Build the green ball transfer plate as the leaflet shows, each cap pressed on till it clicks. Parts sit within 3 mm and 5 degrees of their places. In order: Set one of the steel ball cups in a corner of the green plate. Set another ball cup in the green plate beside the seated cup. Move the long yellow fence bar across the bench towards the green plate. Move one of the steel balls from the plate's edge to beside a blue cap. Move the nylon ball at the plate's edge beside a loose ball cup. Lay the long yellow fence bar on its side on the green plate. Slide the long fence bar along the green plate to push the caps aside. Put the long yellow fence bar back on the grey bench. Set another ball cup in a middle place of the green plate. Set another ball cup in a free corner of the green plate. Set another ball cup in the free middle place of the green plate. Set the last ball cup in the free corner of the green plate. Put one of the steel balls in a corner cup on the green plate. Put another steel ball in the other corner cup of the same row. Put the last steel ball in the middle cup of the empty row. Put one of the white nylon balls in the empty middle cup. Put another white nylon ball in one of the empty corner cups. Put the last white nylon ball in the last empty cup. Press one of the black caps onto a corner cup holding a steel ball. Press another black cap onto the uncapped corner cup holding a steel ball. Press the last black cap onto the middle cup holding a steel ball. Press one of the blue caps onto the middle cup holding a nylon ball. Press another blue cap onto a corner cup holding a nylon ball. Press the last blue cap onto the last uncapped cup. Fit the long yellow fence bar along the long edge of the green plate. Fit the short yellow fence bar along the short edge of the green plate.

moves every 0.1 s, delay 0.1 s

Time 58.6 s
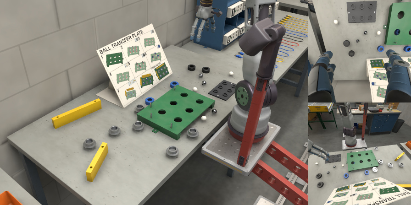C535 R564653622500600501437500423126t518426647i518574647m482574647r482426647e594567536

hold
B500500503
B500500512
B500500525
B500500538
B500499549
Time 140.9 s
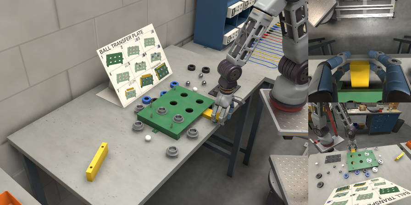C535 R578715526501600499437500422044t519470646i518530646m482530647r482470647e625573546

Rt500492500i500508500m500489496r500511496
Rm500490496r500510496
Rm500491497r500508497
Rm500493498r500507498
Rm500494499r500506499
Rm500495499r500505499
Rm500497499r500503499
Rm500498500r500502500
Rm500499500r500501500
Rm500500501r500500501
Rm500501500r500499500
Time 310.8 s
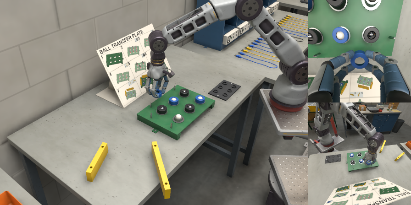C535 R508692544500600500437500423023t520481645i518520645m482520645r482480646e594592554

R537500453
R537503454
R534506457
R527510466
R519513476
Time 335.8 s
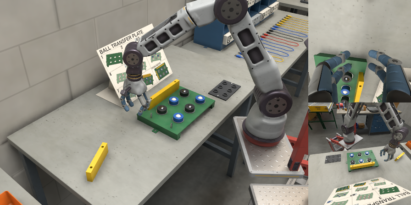C535 R477689505500600500411500546044t518470646i518530646m482530646r482470646e559581504

R469501453499495500500
R469501453500495500500
R470502454500496501500
R470503453500496501500
R470505454499496500500
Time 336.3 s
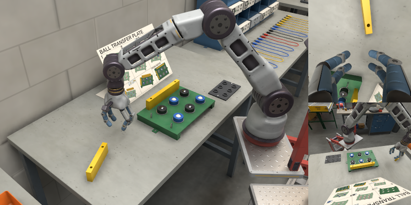C535 R463690483500600500408500540044t518470646i518530646m482530646r482470646e547591493

R470508454499495500500
R471513456500494501500
R474517459500493501500
R481521471500493500500
R489522483499494500500
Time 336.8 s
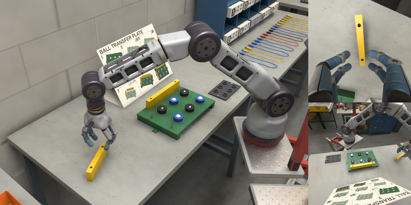C535 R449696461500600500405500530044t518470646i518530646m482530646r482470646e535607482

R495515493499496501500
hold
R500499500
R500499500500500500500
hold
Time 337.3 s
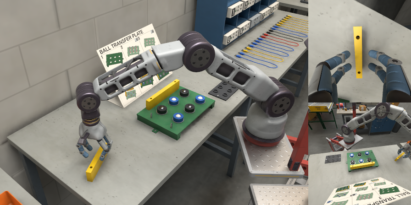C535 R447700458500600500403500525044t518470646i518530646m482530646r482470646e534609481

hold
hold
R501507500t500503500i500497500m500497500r500503500
R502513500t500505500i500495500m500496500r500504500
R502518500r500504500
R501517500t500505500i500495500m500496500r500504500
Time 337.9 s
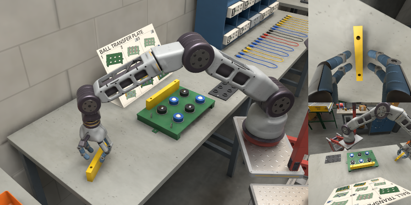C535 R447705458500600500403500525036t518474646i518526646m482527646r482474646e533610481

R500514500t500504500i500496500m500496500r500504500
R500509500r500504500
R500504500t500501500i500499500m500499500r500501500
Rt500508498i500489497m500490497r500510497
Rt500501500i500499500m500500501r500500501
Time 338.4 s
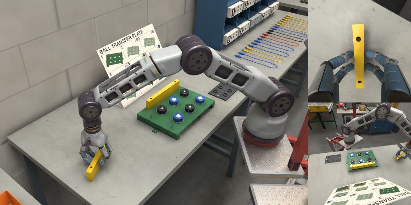C535 R447709458500600500403500525026t518479646i518521646m482522646r482478646e532612480

R500500500t500502499i500496499m500497499r500504499
Rt500499501i500502502m500503502r500498502
Rt500503501i500497501m500498501r500503501
Rm500497501r500503501
Rt500504500i500495500m500496500r500505500
Rt501500500i500495500m500495500r500506500
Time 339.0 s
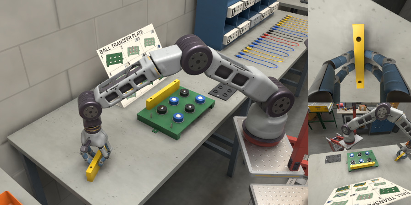C535 R447709458500600500403500525018t518483647i518517647m482519647r482482647e532612480

Rt500499500i500499500m500495500
Rt500501500i500498500m500499500r500501500
Rt500512495i500484493m500486494r500516493
Rt500522490i500470484m500471485r500530484
Rt500528485i500461475m500462476r500539475
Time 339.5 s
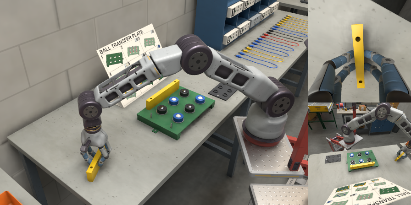C535 R447709458500600500403500525015t519484646i518515647m482516646r482485647e532612480

R500498500500499500500m500463477r500538476
R501489501500495500500m500463478
R503478502500491500500i500462477r500537477
R507471506500486500500
R513471511500482500500
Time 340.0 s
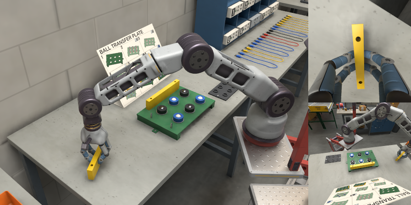C535 R448703459500600500401500517013t519485646i518514646m482515646r482486646e534608481

R520473518500481500500
R526477524500481500500
R532482530500481500500
R537485534500481499500
R541489537500482499500
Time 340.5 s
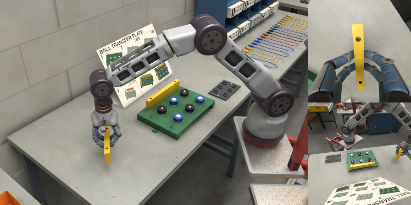C535 R461692470499600500401499483013t519485646i518514646m482515646r482486646e547591489

R542493538500484499500
R543496538500486500500
R542498538500488500500
R543499539501489500500
R543500539501488499500
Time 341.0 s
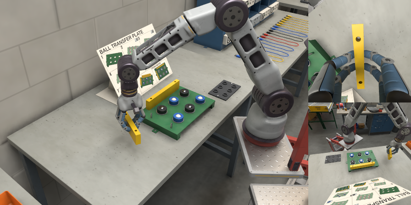C535 R482690490499600499409499458013t519485646i518514646m482515646r482486646e565578499

R543500538500487499500
R541501538500486499500
R538502535500484500500
R534503530500482500500
R524503521500482500500
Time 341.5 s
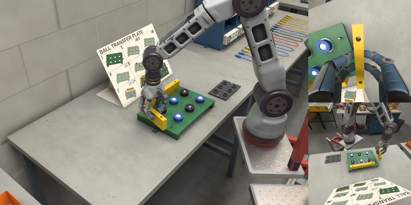C535 R503691508499600499423499436013t519485646i518514646m482515646r482486646e579570506

R514504513501484499500
R506503506501490499500
hold
R500500500500499500500
hold
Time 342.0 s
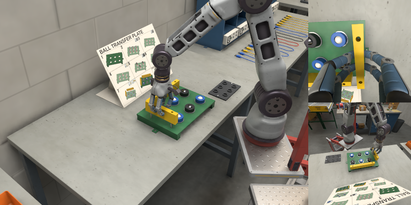C535 R509692513500600500436500423013t519485646i518514646m482515646r482486646e581570507

hold
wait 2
R500500498500501500500
R500502497
R501505498500501500500
R501509499
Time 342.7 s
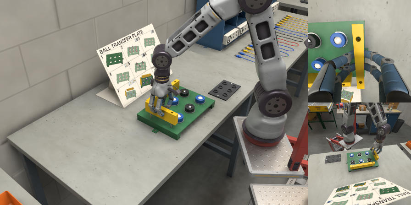C535 R509693512500600500436500423013t519485646i518514646m482515646r482486646e580570506

R500513500
R500516500
R500516500
R500511500
R500505499
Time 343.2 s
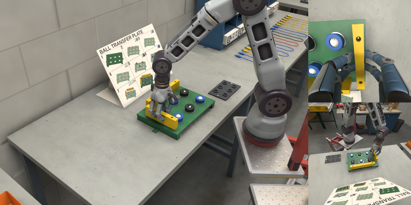C535 R509700513500600500435500424013t519485646i518514646m482515646r482486646e576572507

hold
R500500499
hold
Rt500520490i500470484m500472486r500529485
Rt500507497i500489496m500490496r500511496
Rt500499500i500500501m500500501r500500501
Ri500501500m500501500r500499500
hold
R500500500t500500499i500501499m500501499
Rt500498499i500503499m500503499r500499499
